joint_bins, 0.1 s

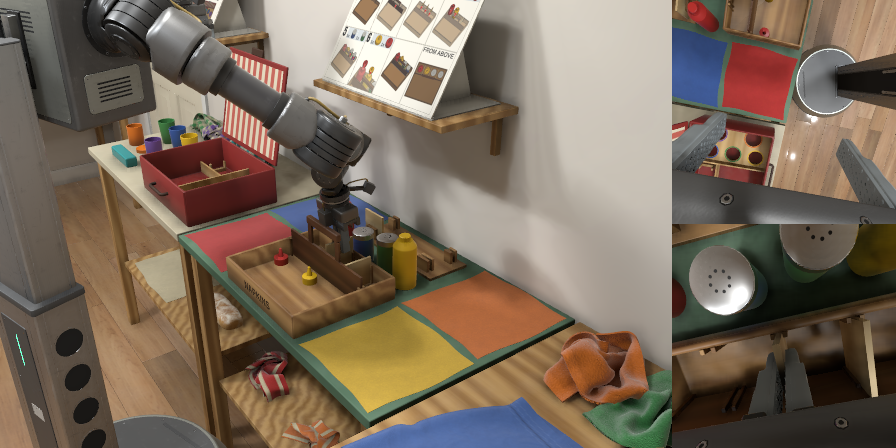R joints 37 46 -62 87 -65 -39 129, 461 -367 80, 13 -4 -99, -29 -96 0, 5. L joints 129 8 -111 124 -46 22 -78, 371 16 494, -5 -17 -98, -95 30 0, 110. Torso joints 940. Base. Camera -640 -1296 842, 68 59 -44, 64 -77 -3

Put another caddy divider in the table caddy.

128 127 128 126 130 128 126 0 128 128 128 128 128 128 128 255 128 128 128 128
